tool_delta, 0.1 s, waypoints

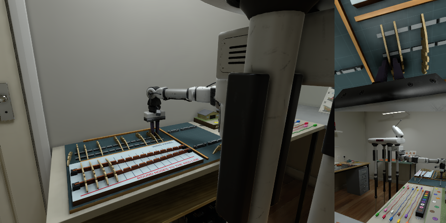R -69 351 950, 0 100 -1, -86 0 -51, 16. Base. Camera 388, 0 24 97, 100 0 0

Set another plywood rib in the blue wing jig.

R500500499500500500484 B500500500
